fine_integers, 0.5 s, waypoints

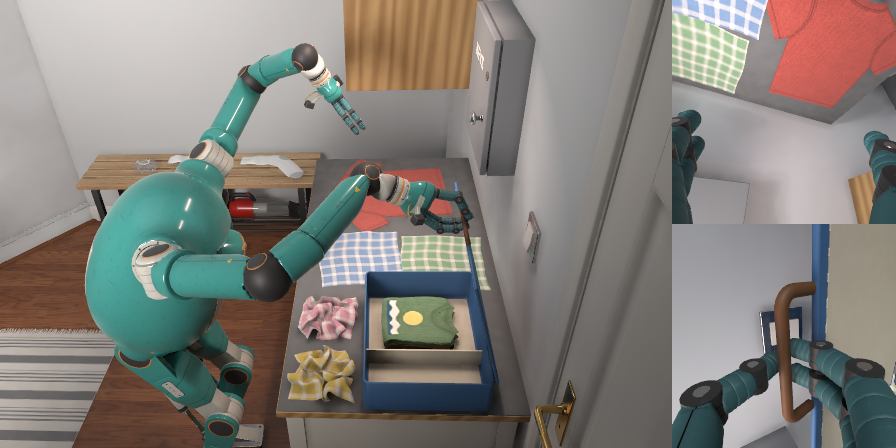R 735 -152 419, 90 1 -44, -44 0 -90, 2, tips 0 -10 145, 12 9 146, -12 9 146. L 464 381 402, 49 19 -85, -35 94 1, 126, tips 0 75 145, 12 -74 147, -12 -74 147. Base. Camera 553 -1212 1187, -7 80 -59, 100 6 -4
73451,-15166,41852,-15364,15336,-9493,200,0,-961,14481,1151,949,14633,-1152,949,14643,46429,38097,40152,-4622,25566,1419,12610,0,7514,14545,1152,-7404,14655,-1152,-7404,14655,0,0,0

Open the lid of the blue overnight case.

80939,-15171,42640,-15184,15163,-9651,521,0,-1156,14536,1152,1074,14661,-1152,1094,14617,46452,38121,40154,-4619,25568,1416,12610,0,7514,14545,1152,-7404,14655,-1151,-7404,14655,2,-16,-1
